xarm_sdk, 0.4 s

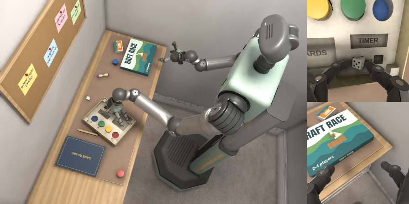R 511 -242 126, 68 -19 -71, -26 -97 0, 90, tips 0 -55 145, 23 101 131, 0 53 147, -23 101 131. L 592 263 52, 17 5 -98, 97 -19 16, 30, tips 0 24 145, 23 -102 129, 0 -23 147, -23 -102 129. Base. Camera 231 748 1408, 12 -44 -89, -85 -51 14
right.set_servo_cartesian([511.0, -241.8, 126.3, 179.8, -45.0, -15.0])
right.set_gripper_position(604)
right.move_thumb(0.0, -54.8, 144.9)
right.move_index(23.0, 101.0, 130.7)
right.move_middle(0.0, 52.5, 146.7)
right.move_ring(-23.0, 101.0, 130.7)
left.set_servo_cartesian([592.4, 262.8, 52.5, 170.9, -4.5, 79.6])
left.set_gripper_position(200)
left.move_thumb(0.0, 24.4, 144.9)
left.move_index(23.0, -102.1, 129.3)
left.move_middle(0.0, -22.9, 146.5)
left.move_ring(-23.0, -102.4, 129.1)
base.move(0.0, 0.0, 0.0)

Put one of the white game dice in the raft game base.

right.set_servo_cartesian([510.9, -241.7, 126.4, 179.9, -45.0, -15.0])
right.set_gripper_position(605)
right.move_thumb(0.0, -55.1, 144.7)
right.move_index(23.0, 103.0, 128.8)
right.move_middle(0.0, 52.9, 146.6)
right.move_ring(-23.0, 103.0, 128.8)
left.set_servo_cartesian([593.2, 263.7, 52.6, 170.9, -4.6, 79.6])
left.set_gripper_position(137)
left.move_thumb(0.0, 19.4, 144.9)
left.move_index(23.0, -102.0, 129.4)
left.move_middle(0.0, -17.9, 146.5)
left.move_ring(-23.0, -102.7, 128.8)
